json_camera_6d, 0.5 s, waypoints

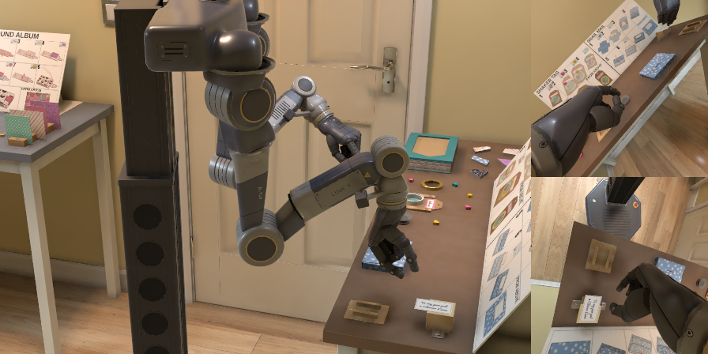R 279 183 1551, 55 84 -5, -54 40 75, 14, tips 15 26 124, 15 67 125, 6 44 74, -10 40 66, -21 39 59. L 208 -18 1987, 19 95 23, -75 -1 66, 0, tips 32 -78 94, 29 -110 122, 5 -40 64, -10 -38 58, -22 -38 54. Base. Camera 857, -1 -92 -38
{"right": {"position": [0.279, 0.183, 1.551], "rotation": [-0.643, 0.380, -0.665, -0.537, 0.395, 0.745], "gripper": 0.014, "thumb": [0.015, 0.026, 0.124], "index": [0.015, 0.067, 0.125], "middle": [0.006, 0.044, 0.074], "ring": [-0.010, 0.040, 0.066], "little": [-0.021, 0.039, 0.059]}, "left": {"position": [0.208, -0.018, 1.987], "rotation": [-0.633, 0.299, -0.714, -0.750, -0.007, 0.662], "gripper": 0.000, "thumb": [0.032, -0.078, 0.094], "index": [0.029, -0.110, 0.122], "middle": [0.005, -0.040, 0.064], "ring": [-0.010, -0.038, 0.058], "little": [-0.022, -0.038, 0.054]}, "base": [0.000, 0.000, 0.000]}

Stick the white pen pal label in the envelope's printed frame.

{"right": {"position": [0.272, 0.210, 1.519], "rotation": [-0.305, 0.365, -0.880, -0.672, 0.572, 0.470], "gripper": 0.014, "thumb": [0.015, 0.026, 0.124], "index": [0.015, 0.068, 0.125], "middle": [0.006, 0.043, 0.074], "ring": [-0.010, 0.040, 0.066], "little": [-0.021, 0.039, 0.060]}, "left": {"position": [0.208, -0.018, 1.987], "rotation": [-0.633, 0.299, -0.714, -0.750, -0.007, 0.662], "gripper": 0.001, "thumb": [0.032, -0.078, 0.094], "index": [0.029, -0.110, 0.121], "middle": [0.005, -0.040, 0.064], "ring": [-0.010, -0.038, 0.058], "little": [-0.022, -0.038, 0.054]}, "base": [0.000, 0.000, 0.000]}
